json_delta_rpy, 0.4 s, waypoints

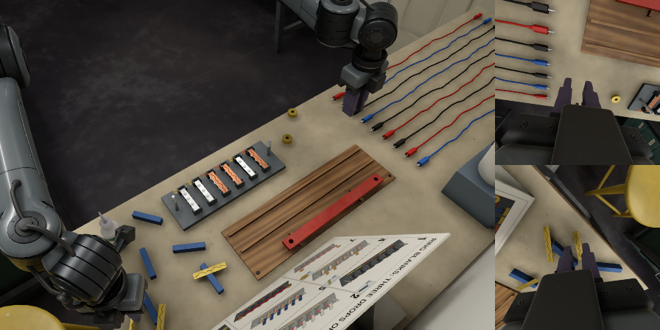R 488 -276 41, 0 0 -100, -44 -90 0, 18. L 309 340 105, 0 0 -100, 15 -99 0, 22. Base. Camera 747 -177 710, -53 28 -80, 47 88 0

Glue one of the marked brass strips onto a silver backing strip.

{"right": {"position": {"x": -0.3, "y": -0.2, "z": -30.7}, "rotation": {"roll": 0.0, "pitch": 0.0, "yaw": -0.5}}, "base": {"forward": -0.2, "left": 0.2, "turn_left": 0.0}}
